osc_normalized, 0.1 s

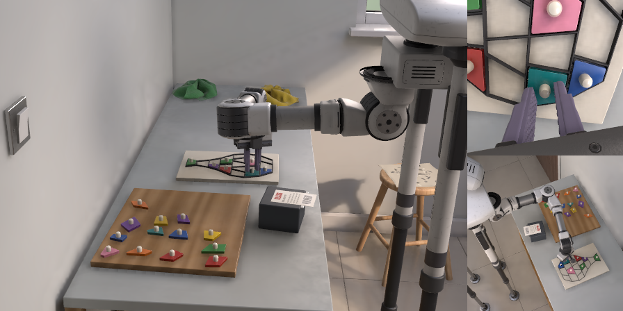R 551 -365 38, 0 0 -100, -95 -31 0, 21. Base. Camera 579 1520 851, 2 -92 -38, -100 -2 2

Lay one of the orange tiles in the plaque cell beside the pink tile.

[0.015, 0.012, 0.054, 0.001, 0.000, -0.014, 0.62, 0.000, 0.000, 0.000]
